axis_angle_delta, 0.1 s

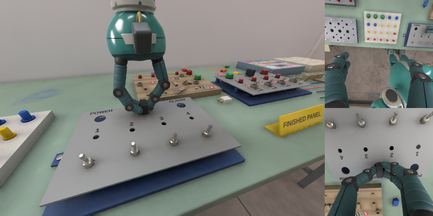R 400 -55 57, -4 0 -100, 1 100 0, 7, tips 0 -11 145, 12 13 146, -12 13 146. L 306 315 391, 0 0 -100, 0 -100 0, 126, tips 0 75 145, 12 -74 147, -12 -74 147. Base. Head -18 33. Camera 193 -27 181, 80 -26 -55, -30 -95 0

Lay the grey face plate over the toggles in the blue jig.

right position: -0.1 0.0 0.1; rotation: 0.18 0.98 0.00 0.2; gripper: 0.0; thumb: 0.0 3.5 -2.4; index: 0.0 -3.1 -1.8; middle: 0.0 -3.0 -1.6
left position: 0.0 0.0 0.0
head: 0.0 -0.1
